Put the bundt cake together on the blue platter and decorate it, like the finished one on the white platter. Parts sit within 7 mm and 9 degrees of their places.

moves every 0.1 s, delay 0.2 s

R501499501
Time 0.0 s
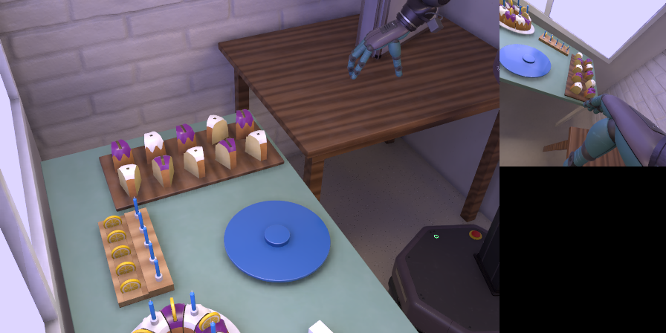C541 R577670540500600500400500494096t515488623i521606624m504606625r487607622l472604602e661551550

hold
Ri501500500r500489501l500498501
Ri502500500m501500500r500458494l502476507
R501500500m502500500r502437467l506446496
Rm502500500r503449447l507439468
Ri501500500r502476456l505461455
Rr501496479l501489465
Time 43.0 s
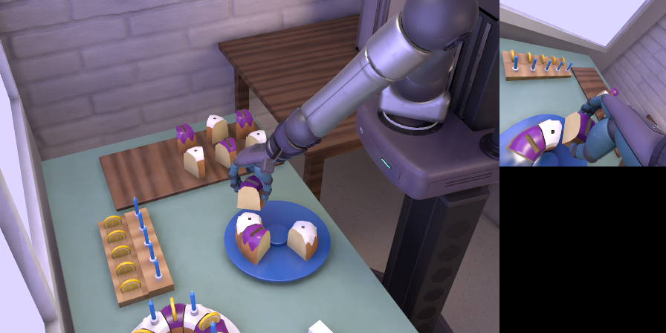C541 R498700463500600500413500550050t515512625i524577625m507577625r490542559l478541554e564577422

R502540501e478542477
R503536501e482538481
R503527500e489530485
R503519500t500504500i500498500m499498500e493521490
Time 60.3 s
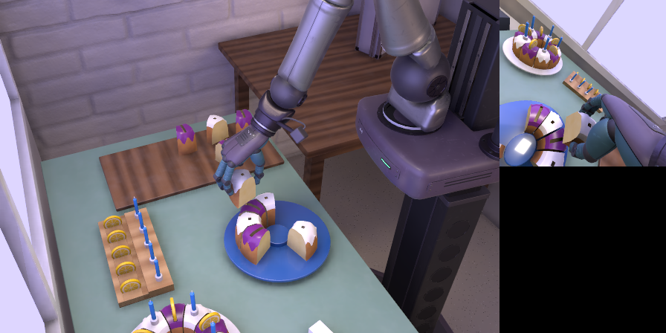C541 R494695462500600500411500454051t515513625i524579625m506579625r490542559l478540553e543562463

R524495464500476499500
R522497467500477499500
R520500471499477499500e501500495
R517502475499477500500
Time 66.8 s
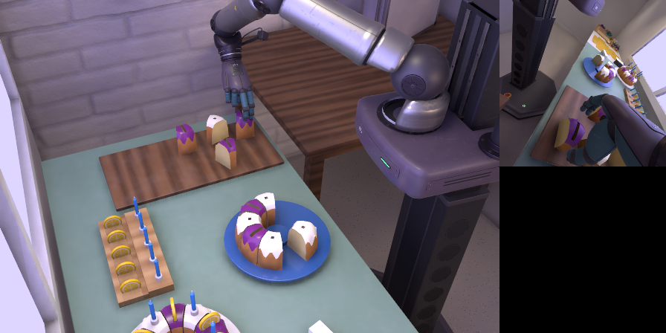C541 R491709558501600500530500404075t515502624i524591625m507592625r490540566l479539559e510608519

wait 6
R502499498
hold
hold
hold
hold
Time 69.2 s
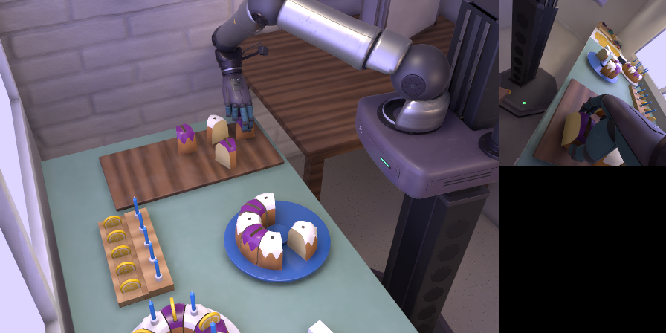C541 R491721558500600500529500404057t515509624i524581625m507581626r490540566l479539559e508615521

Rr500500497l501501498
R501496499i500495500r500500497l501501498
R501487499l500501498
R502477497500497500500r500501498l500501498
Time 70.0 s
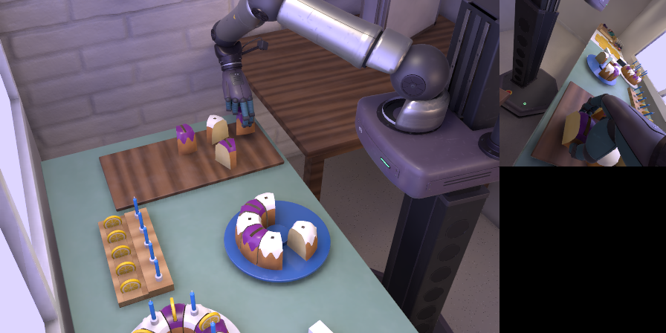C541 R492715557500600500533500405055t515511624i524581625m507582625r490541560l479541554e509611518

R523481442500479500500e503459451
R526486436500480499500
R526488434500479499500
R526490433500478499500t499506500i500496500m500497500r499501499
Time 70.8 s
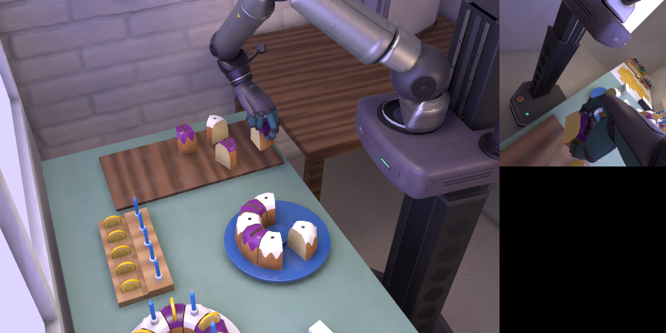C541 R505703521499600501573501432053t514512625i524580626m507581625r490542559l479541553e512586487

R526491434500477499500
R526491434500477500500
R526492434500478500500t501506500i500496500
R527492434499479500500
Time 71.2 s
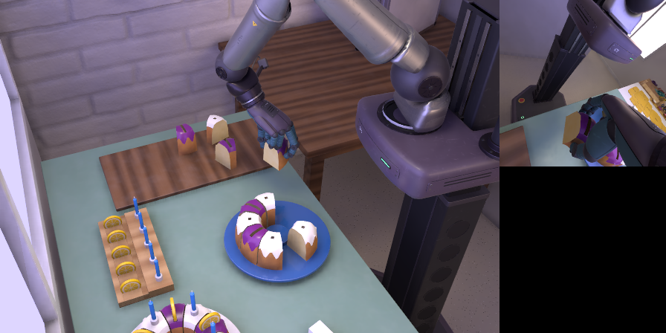C541 R514700499500600500589500455053t514513625i524580626m507581625r490542559l479541553e521576470

R527493434499481500500
R526495436500482500500
R524499440500480499500
R520504451500480499500
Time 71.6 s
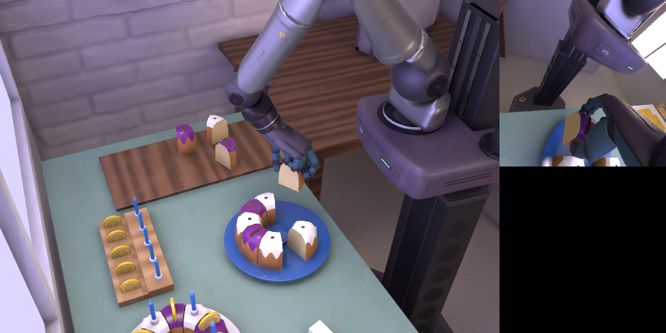C541 R523697476499600500598501478052t514513625i524580626m507580625r490542559l479541553e533570457

R514508466499480500500e513505474
R508509482499484500500e508507476
R504506493t502505499e506507481
Re504505486
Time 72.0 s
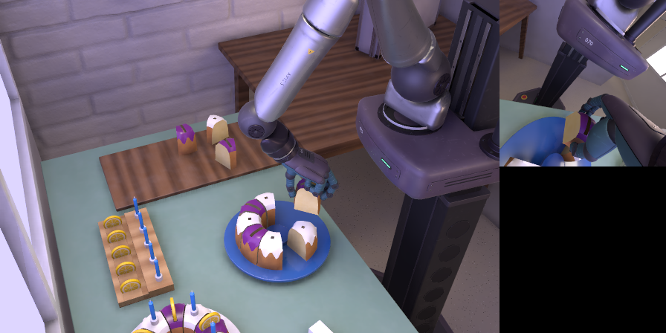C541 R530698458500600501600500501052t514513625i524580626m507580625r490542559l479541553e541568448

Rt502506499i499495499m499497500
hold
R500499501e503502495
R500499501500499500500e502501496
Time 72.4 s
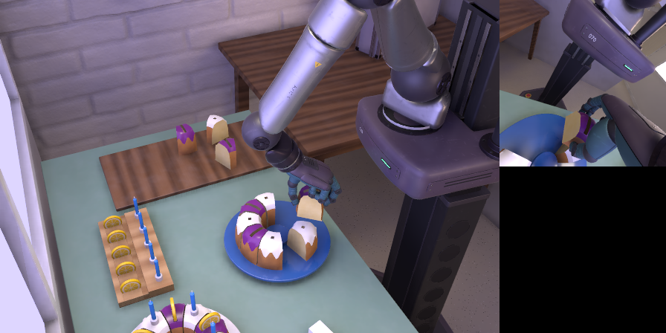C541 R531700456500600500600500510051t516513624i524579626m507580625r490542559l479541553e543570442

Rt499507500i500496500
R501499501
hold
hold
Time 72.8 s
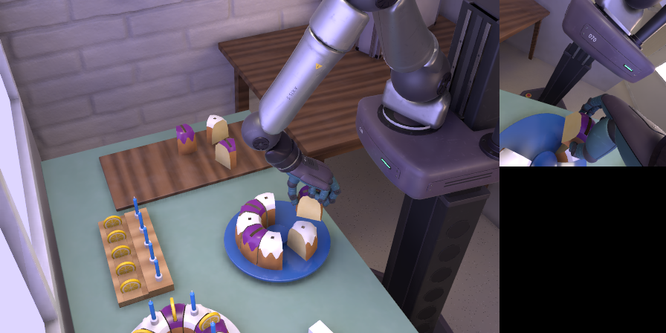C541 R531700456500600500599500511051t516513624i523579625m506579625r490542559l479541553e543571441

hold
R501500502
R501500503
hold
hold
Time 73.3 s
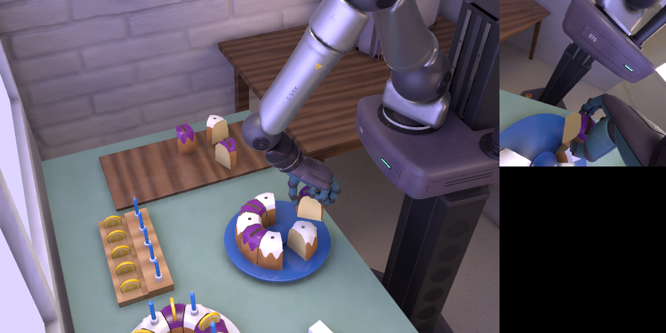C541 R531700456500600500599500511050t515514625i524579626m506579625r490542559l479541553e543571441

hold
R500505502499500500500
R500513502
R499526502498500499500
R499537501
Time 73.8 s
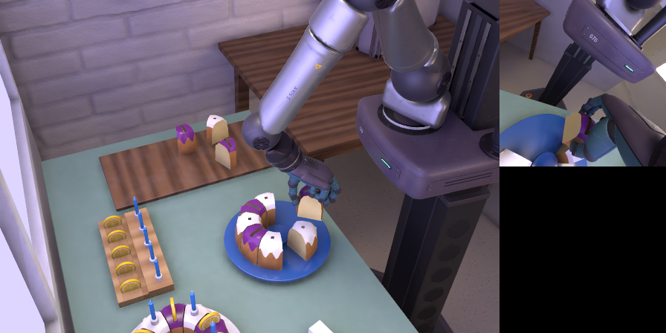C541 R531700456500600500599500511050t515514625i524579626m506579625r490542559l479541553e543571441

R499539501
R499535501
R499526501500500501500
R499519501t500504500i500497500m500499500
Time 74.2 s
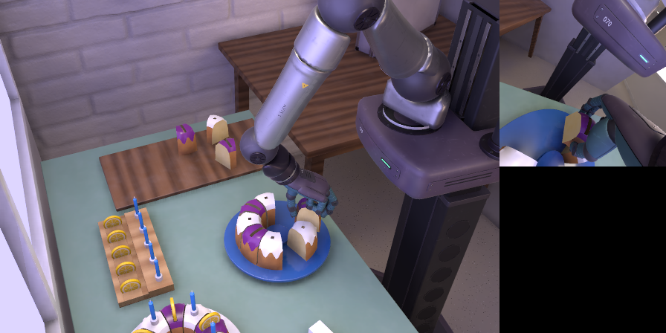C541 R530711456501600498599499511050t515514625i524579626m506579625r490542559l479541553e535579438

R499511501t500501500i500499500
R499506501t500499500i500501500m500501500
Rt500497500i500503500m500503500
Rt500495500i500505500m500505500
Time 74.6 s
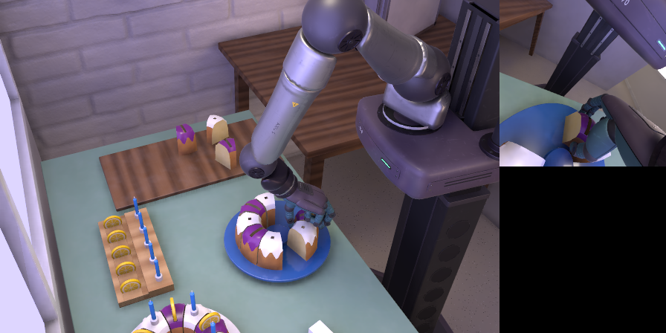C541 R530719456501600499599500511051t515514625i524579626m506579626r490542559l479541553e530586435

Rt500492500i500509500m500508500r500499503l500499502
Rt500494500i500507500r500499505
Rt501497500i500503500m500503500l501498503
Rr500500504l501498503
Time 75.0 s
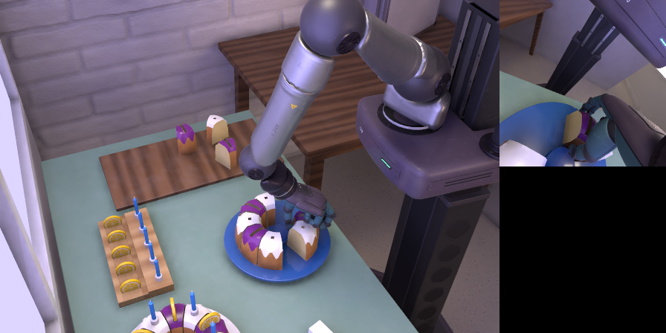C541 R530720456500600499599500511061t514508625i524585626m506585626r490541559l479541554e530586435

R501495502t500497500i500503500m500504500
R501487502r500500502l500500502
R501474501
R501461501500501500500l500500501
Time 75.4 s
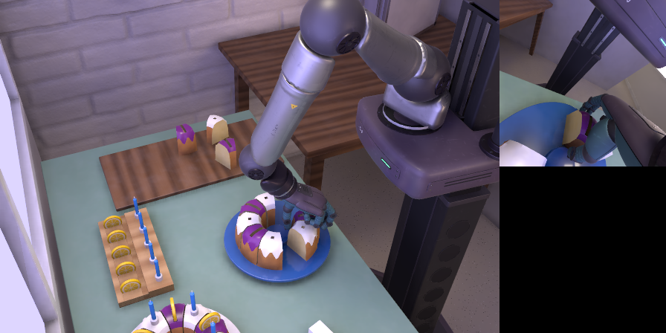C541 R530719456500600499599500511069t515505625i524589626m506589626r490540565l479538558e530586435

R496456506499506500500l500500501
R489461515498513500500
R477471527497518500500
R466483539497519500500
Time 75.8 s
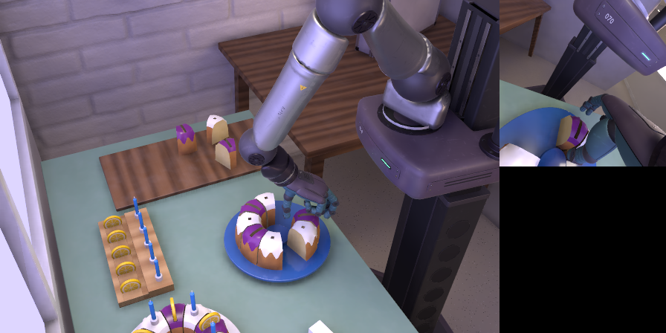C541 R529708456500600498600500509074t515502625i524591626m506592626r490540566l478539559e536577438

R458492547497518500500
R455498552497518500500
R454502553497518501500
R455503553497518501500
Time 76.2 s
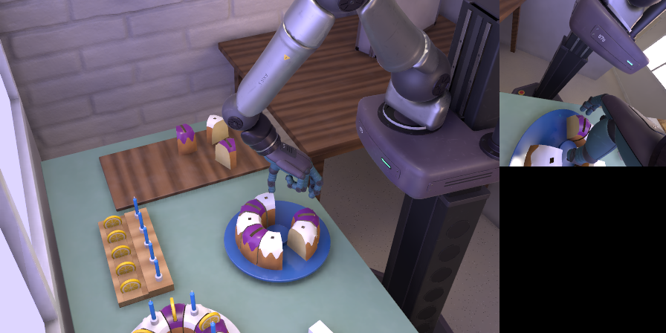C541 R519701467500600495599500488075t515502625i524591626m506592626r490540566l478539559e532575448

R455504552497518501500
R455504552497519501500
R455505552497519502500e471525545
R455505552498519502500
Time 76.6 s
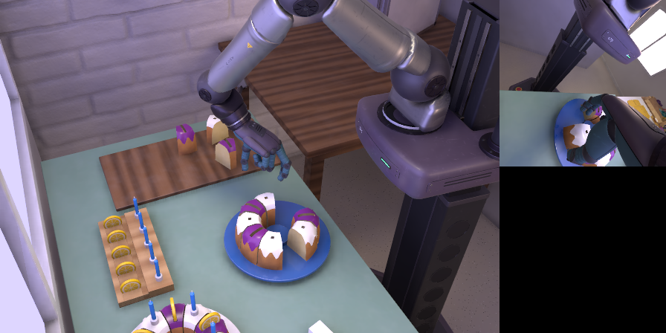C541 R503702484498600492594499467075t515502625i524591626m506592626r490540566l478539559e519582460

R455505552498519503500
R455504551498519503500
R455504551497519503500
R455504551497519503500
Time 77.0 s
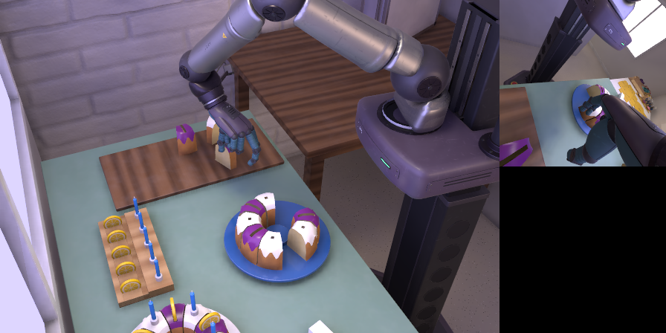C541 R487703502494599490585499447075t515502625i524591626m506592626r490540566l478539559e510591475

R455505551498517502500
R455505550499515502500
R455505549499514503500
R456506548499515503500
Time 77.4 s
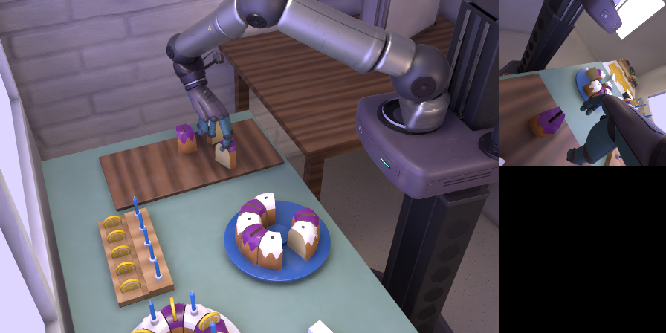C541 R471705519489599488571499429075t515502625i524591626m506592626r490540566l478539559e504603491

R462506542499516503500
R472506531499516503500
R483504518499514503500
R492502508
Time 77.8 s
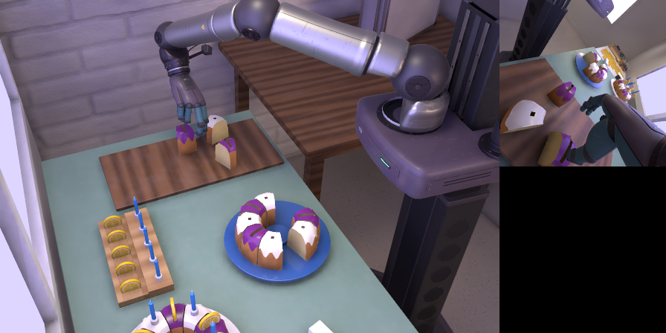C541 R456707535486598489557499418075t515502625i524591626m506592626r490540566l478539559e503618508

hold
R499500500500501501500
hold
hold
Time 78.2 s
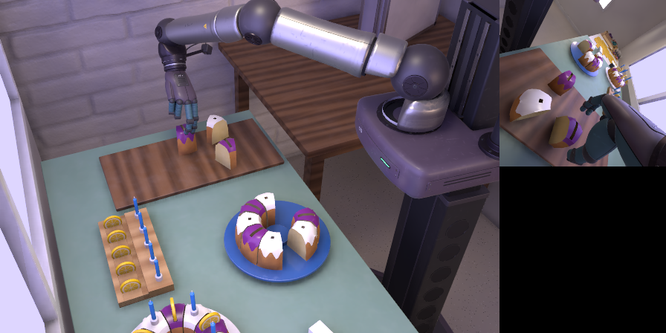C541 R451708540482598490547500412075t515502625i524591626m506592626r490540566l478539559e504623514

hold
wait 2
R502499498
hold
R502498498
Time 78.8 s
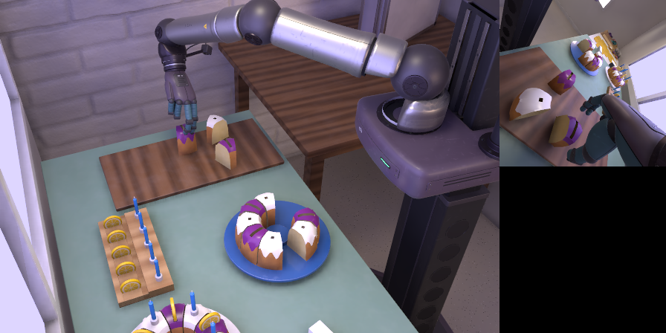C541 R450709540482598490547500412075t515502625i524591626m506592626r490540566l478539559e504623515

hold
hold
hold
R501504499500501500500
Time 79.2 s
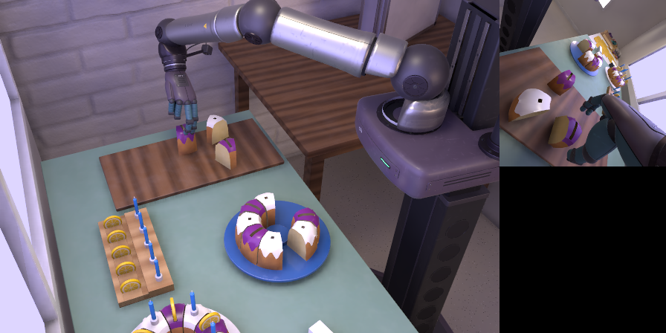C541 R451708540482598490547500412075t515502625i524591626m506592626r490540566l478539559e504623514

R501511499
R501521499
R501527499500501501500
R501526499
R501520499t500503500i500496500m500494500
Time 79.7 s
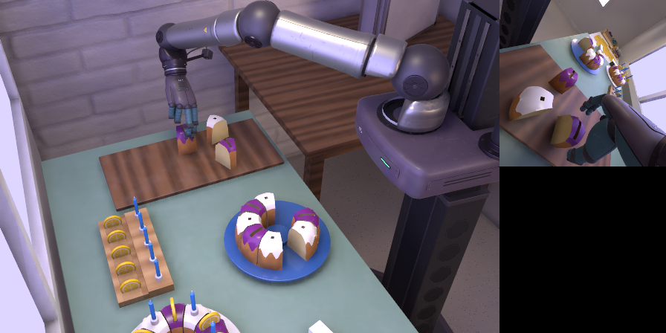C541 R451713540482598490546500411075t515502625i524591626m506592626r490540566l478539559e504625515

R501512499t500509500i500490500m500488500
R501506499t500509500i500490500m500488500
Rt500509500i500490500m500488500
Rt500496500i500496500m500498500
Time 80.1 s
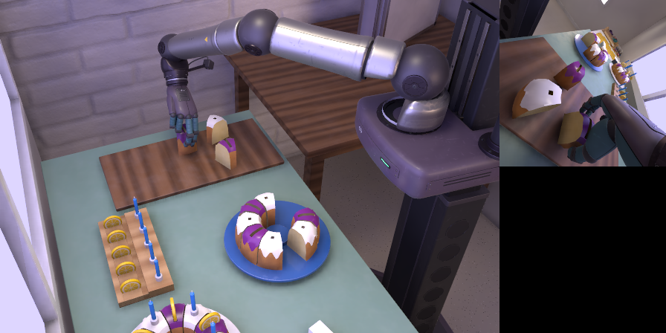C541 R451720540481598490545500411062t515507625i524585626m506584626r490540566l478539559e504630516

Rt501501499i500500499m500499499
Rt501505500i499500500m500499499r500500497l501501498
Ri500501500
Rt500506500i500496500m500496500r500500497l501500497
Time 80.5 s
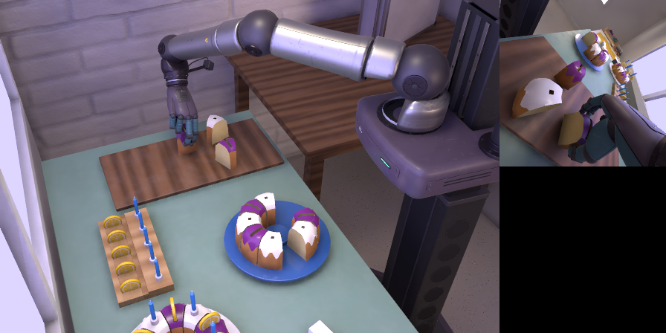C541 R450720540481598490545500411058t515507624i524581625m506580625r490540566l478539559e504631516

R501495499r500500497l500500498
R501487499l500500498
R505475494m500496499r500500497l500501498e499475493
R511462486t500506500r500501498e500455483
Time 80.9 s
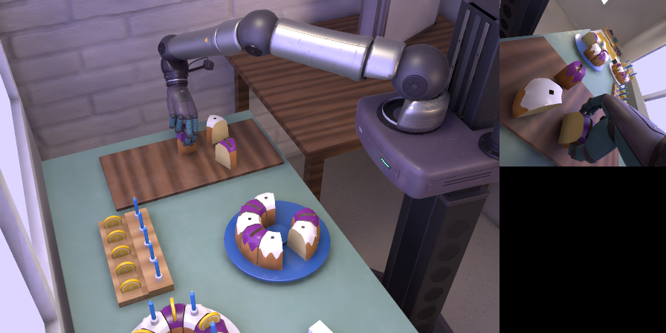C541 R450720540481598490545500411056t515509625i524580626m506579626r490540562l479539556e504631516

R519459472500501500500i500497499m500496499l500501498
R529465459
R535475449
R539483445
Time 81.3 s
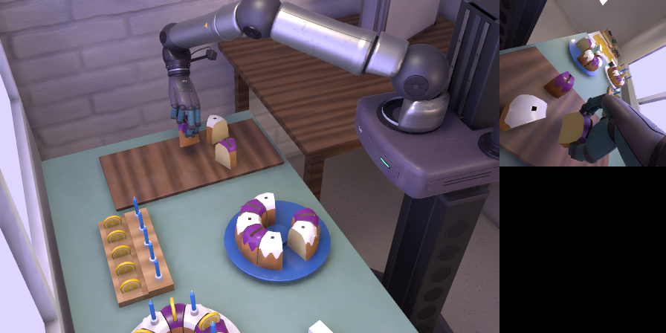C541 R454708534481598490545500411054t515510625i524579625m506578625r490541560l478541554e503618511

R540487443
R541489443500501499500
R541490442
R541490443
